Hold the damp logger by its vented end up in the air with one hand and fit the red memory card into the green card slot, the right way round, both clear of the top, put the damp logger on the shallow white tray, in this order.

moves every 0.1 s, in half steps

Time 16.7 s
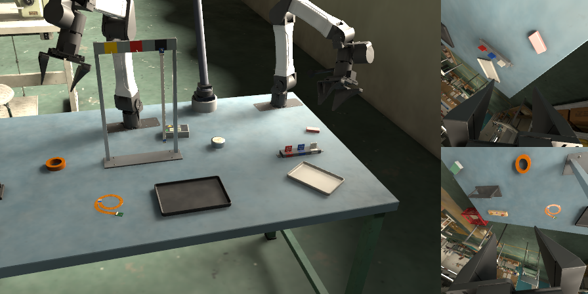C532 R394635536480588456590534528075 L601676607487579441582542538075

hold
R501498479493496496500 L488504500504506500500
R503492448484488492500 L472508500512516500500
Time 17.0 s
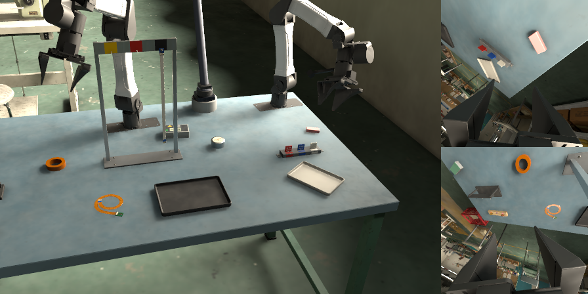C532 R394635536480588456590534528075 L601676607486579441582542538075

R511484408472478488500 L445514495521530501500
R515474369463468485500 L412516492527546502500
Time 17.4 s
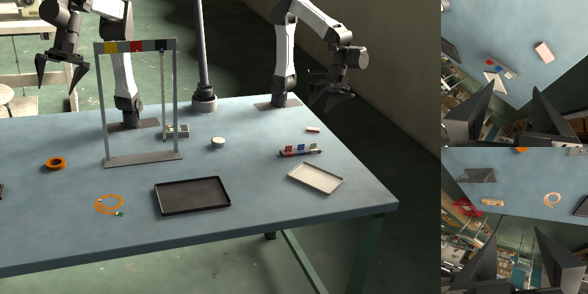C532 R396633524490583445589532533075 L590678605475584451587541526075

R595462396467430504500 L386518495528566496500
R626456422471424510500 L390518497527566493500
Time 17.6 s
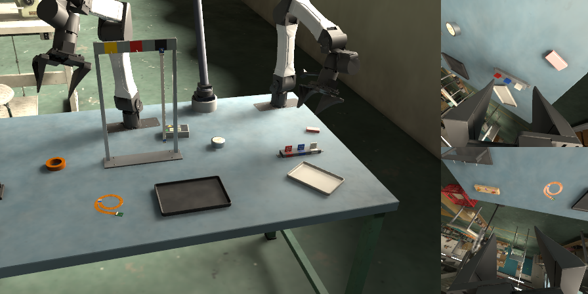C532 R400631517498579439584534542075 L580679603468586461591540513075

R645448433471422513500 L394518497524568491500
R649440442468424514500 L395516496519568488500
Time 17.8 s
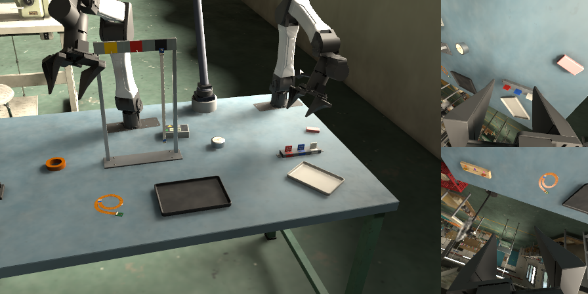C532 R411630512508576436574539555075 L571680602463588472592539500075

R645434445465430512500 L395514496515568486500
R643436444463438508500 L396514494512568484500
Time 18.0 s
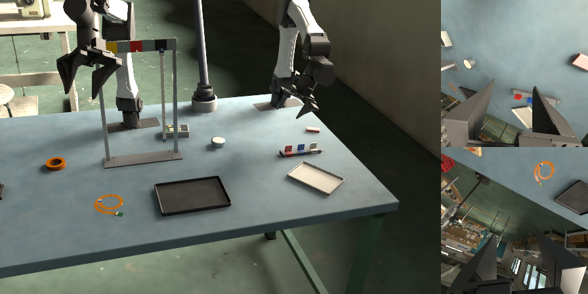C532 R421627509518573434563543565075 L562681602460590482592537485075

R637442449467446504500 L395512493509570482500
R630450461472456500500 L392512494503570479500
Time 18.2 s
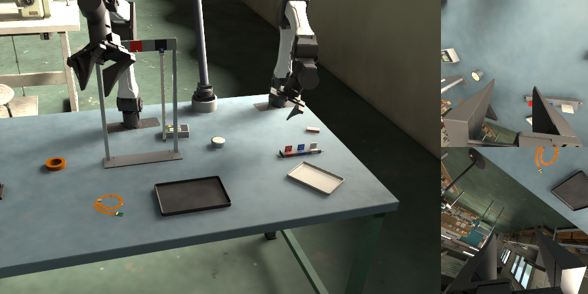C532 R431623506526569432553549570075 L553682601460591491589535470075

R615454471478464498500 L387510498499570478500
R597460479482472499500 L382508502494570478500
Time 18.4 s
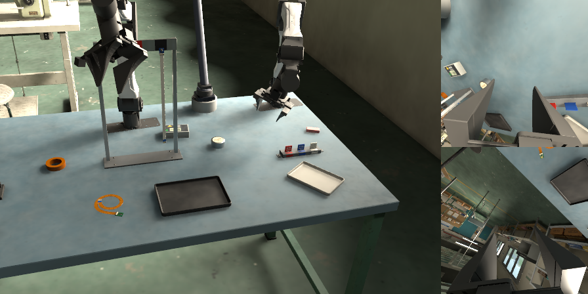C532 R440620505533565431546553572075 L544683601463593497583532455075

R575470484488480497500 L381506504492568479500
R554480488490486497500 L383510505489568479500
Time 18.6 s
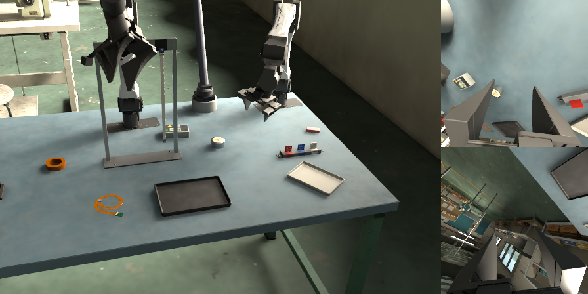C532 R447617504537563431542555572075 L534683601467594502575528440075

R534488490494490499500 L378510502484568481500
R522494490 L372512500478566482500
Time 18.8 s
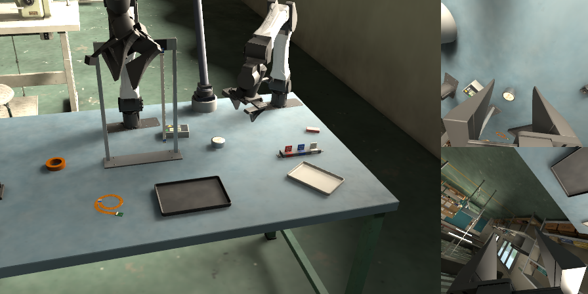C532 R449616504539562432540555573075 L524684602470595504564523427075

L361510494474566485500
L351510488469562489500
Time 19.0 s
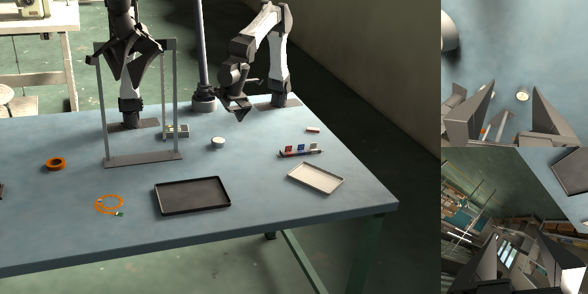C532 R450616504539562432540556573075 L514684603474596504552518416075

L345512482469558493500
L347518483469552498500
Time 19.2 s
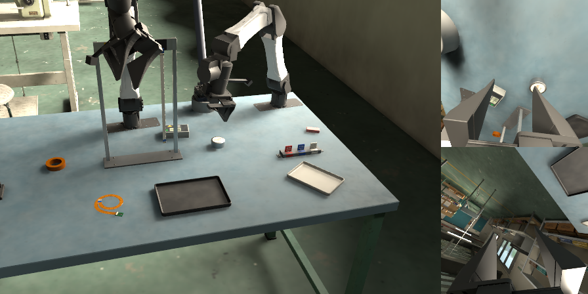C532 R450616504539562432540556573075 L502684603476597502539511408075

L358526480472544500500
L374532481477536500500
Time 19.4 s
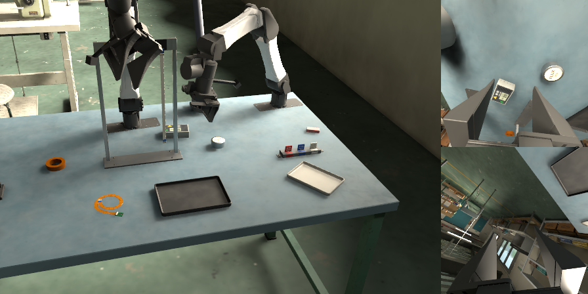C532 R450616504539562432540556573075 L490685603475597499527506404075

L395532477479528499500
L412528475483522501500
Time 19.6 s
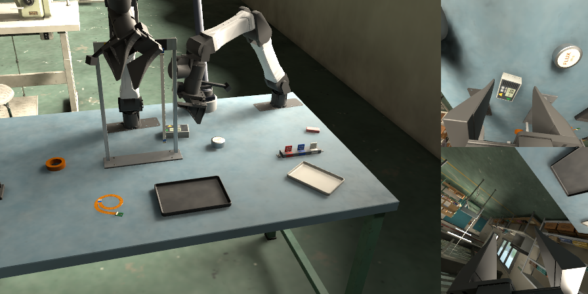C532 R450616504539562432540556573075 L482687602475597497519502402075

L434522477486516501500
L452518483490512501500
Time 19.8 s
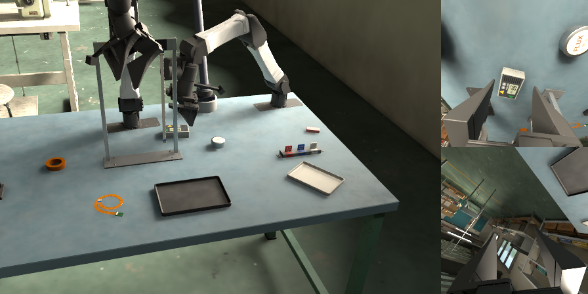C532 R450616504539562432540556573075 L476689601474596495515499401075

L468514488
hold
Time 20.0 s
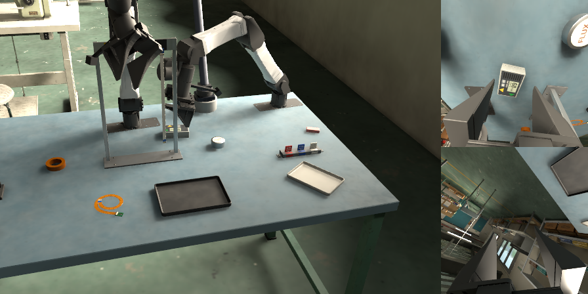C532 R450616504539562432540556573075 L474689600473596494513497401075

hold
L491510492496504500500
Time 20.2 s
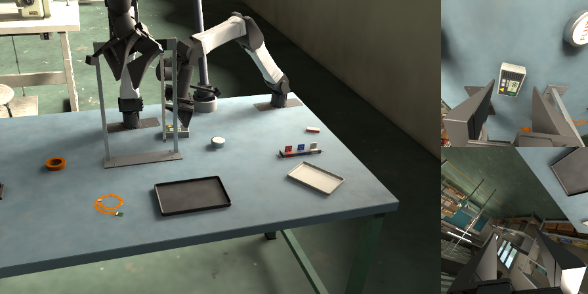C532 R450616504539561432540556573075 L473690600473596494513497401075

L491508492
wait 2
L490508494
L485508498497506505500
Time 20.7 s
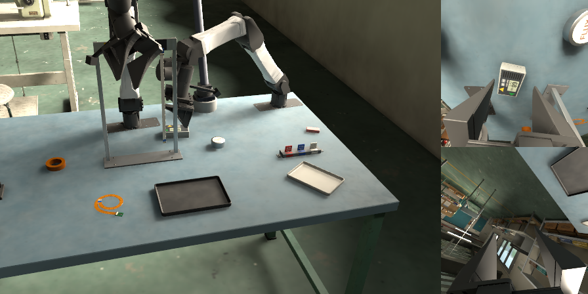C532 R450616504539561432540556573075 L473690600473596494513497401075

L479512504498508511500
L478532506498510511500
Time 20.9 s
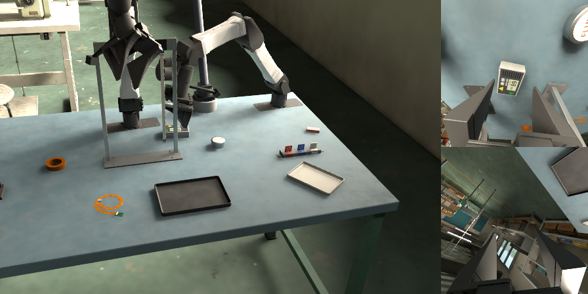C532 R450616504539561432540556573075 L472690600472596493512496401075

L484556511503510507500
L489564510503508502500
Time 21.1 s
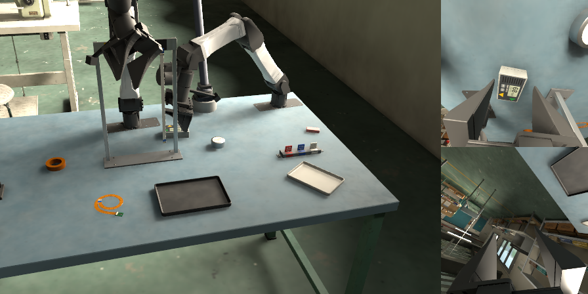C532 R450616504539561432540556573075 L473695601472596495511498401075

L490562508504506500500
L493556508
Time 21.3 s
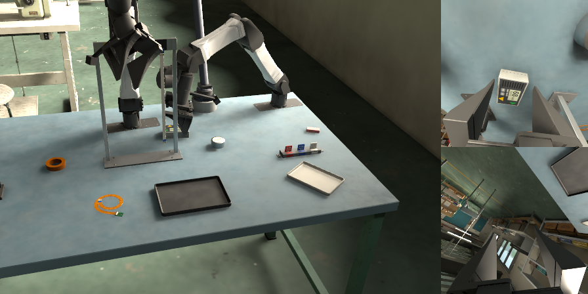C532 R450616504539561432540556573075 L472697601471596495510498401075

L498554511504504498500
L502548513505504496500
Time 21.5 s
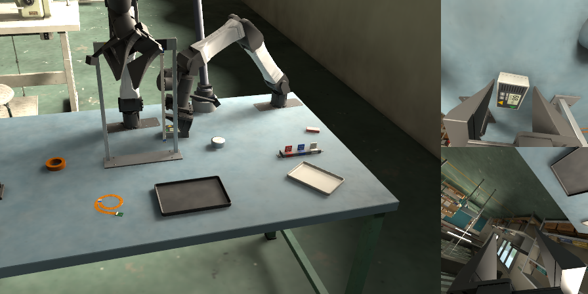C532 R450616504539561432540556573075 L473700601472596495510498401075

hold
hold
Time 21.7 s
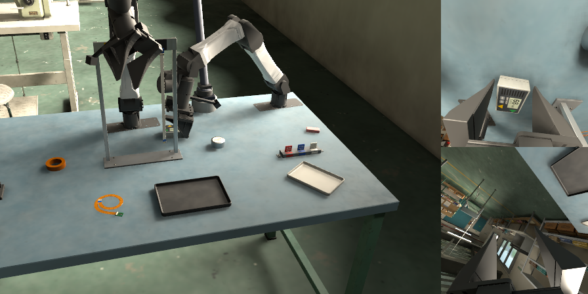C532 R450616504539561432540556573075 L473701602472596496510498401075

hold
hold
L498522508504504498460
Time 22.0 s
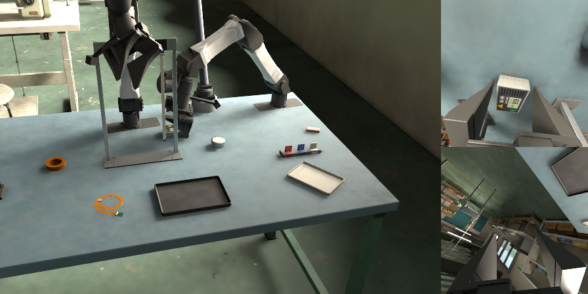C532 R450616504539561432540556573075 L473701601472596495510498401075

L498522508504504498460
L498522508504504498460
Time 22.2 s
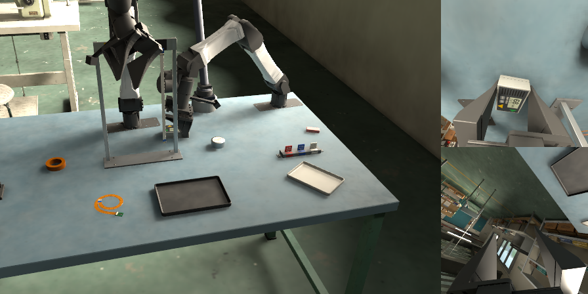C532 R450616504539561432540556573075 L473701601472596495510498401055

L498522508504504498490
L498522508504504498490
L498522508504504498490
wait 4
R519504507501494503500 L499478509503506502500
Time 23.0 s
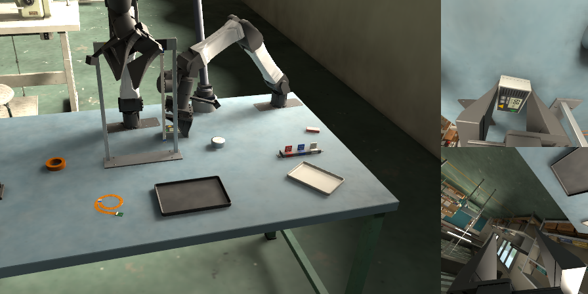C532 R450616504539561432540556573075 L473701601472596495510498401055

R532512524505490508500 L504436509504508505500
R567520540508480510500 L509408517510512511500
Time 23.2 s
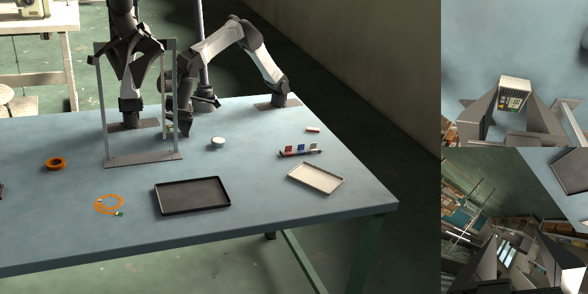C532 R452616505540562432538556574075 L473700602473596497509499400055

R599528557512472512500 L515384525514518520500
R619532574513468513500 L533368538522524534500
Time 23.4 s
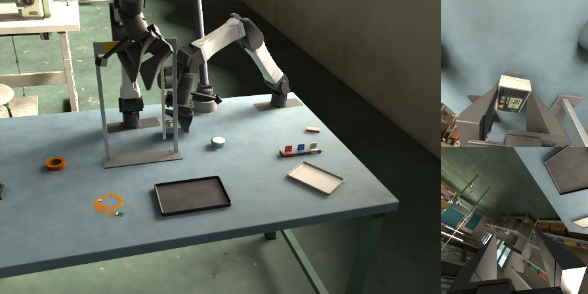C532 R460619508544564437531555578075 L474695603471596501506503400055

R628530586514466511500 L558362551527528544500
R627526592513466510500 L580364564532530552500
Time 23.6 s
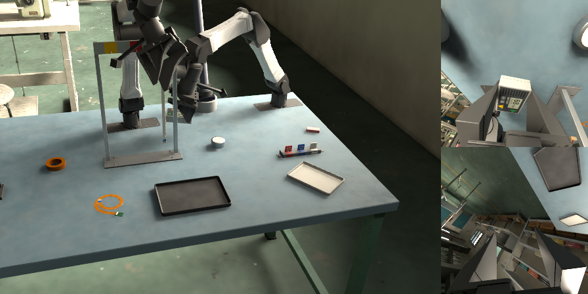C532 R471621513548567444521553582075 L478685605461592507501508400055

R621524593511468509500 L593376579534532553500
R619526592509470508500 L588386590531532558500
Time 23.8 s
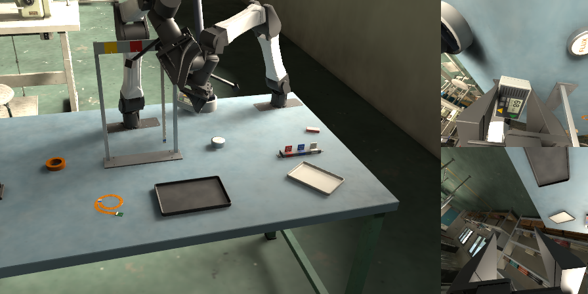C532 R482623519552569450512551585075 L486677609452587514496514401055

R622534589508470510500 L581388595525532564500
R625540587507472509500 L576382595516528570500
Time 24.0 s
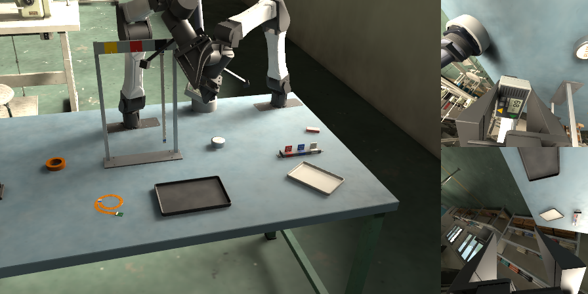C532 R491625526555571457503550587075 L493670614443579521489518402055

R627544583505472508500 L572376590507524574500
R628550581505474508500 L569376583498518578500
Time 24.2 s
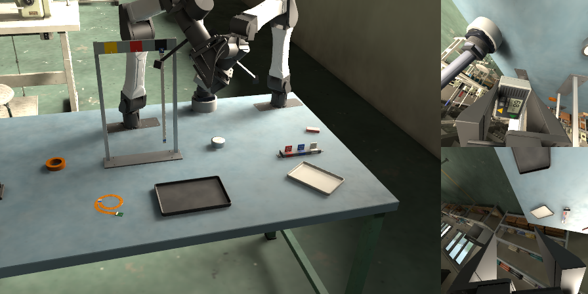C532 R501628534557573463495548587075 L500662619432570523484517403055

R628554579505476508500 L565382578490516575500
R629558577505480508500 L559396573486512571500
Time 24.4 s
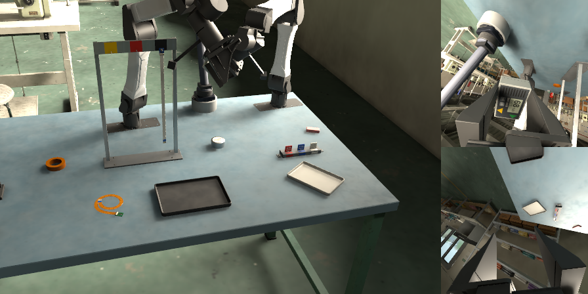C532 R510630541559574468487547587075 L506655623422559521481510402055

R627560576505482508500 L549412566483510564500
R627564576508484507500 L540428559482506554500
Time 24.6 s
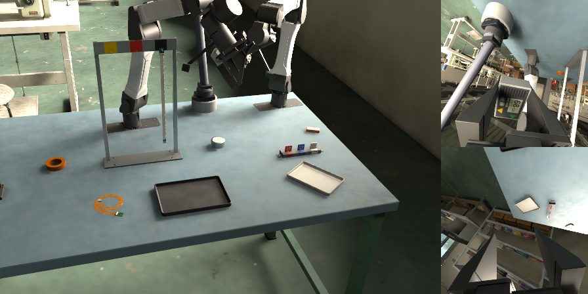C532 R519635547559576473480546587075 L510649627415549518480502402055

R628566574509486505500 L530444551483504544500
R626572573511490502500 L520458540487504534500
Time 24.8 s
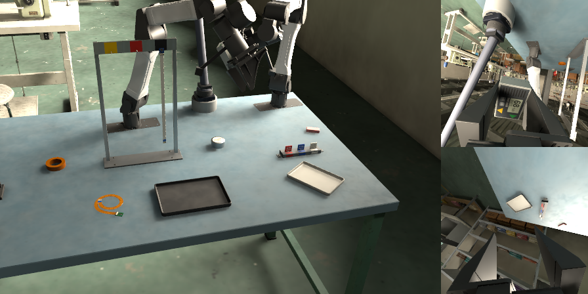C532 R528640554558579479475542587075 L513646630411543515481496402055

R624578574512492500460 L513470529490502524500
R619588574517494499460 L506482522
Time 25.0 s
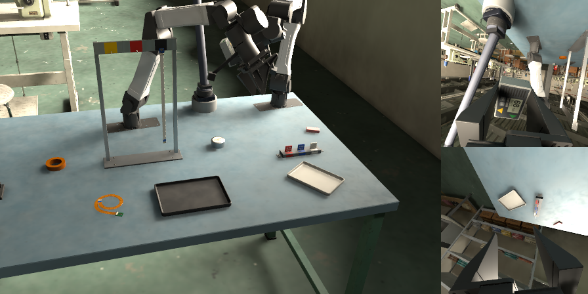C532 R536646560558580483471539587059 L515644631409539514482492402055

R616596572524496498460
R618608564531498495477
